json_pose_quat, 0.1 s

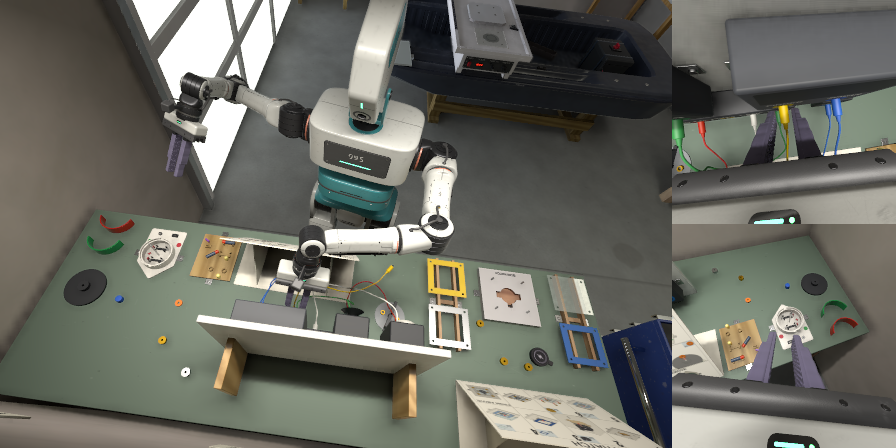R 326 -525 306, 62 -16 -77, -28 -96 -3, 25. L 588 -34 196, 40 -7 -91, 18 -97 15, 25. Base. Camera 837 112 1112, -52 -11 -85, -30 95 6
{"right": {"position": [0.326, -0.525, 0.306], "rotation": [0.034, 0.929, -0.140, 0.341], "gripper": 0.025}, "left": {"position": [0.588, -0.034, 0.196], "rotation": [0.057, 0.973, 0.104, 0.199], "gripper": 0.025}, "base": [0.000, 0.000, 0.000]}

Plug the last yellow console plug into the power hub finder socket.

{"right": {"position": [0.326, -0.519, 0.305], "rotation": [0.031, 0.930, -0.132, 0.341]}, "left": {"position": [0.587, -0.033, 0.198], "rotation": [0.057, 0.972, 0.105, 0.200]}}
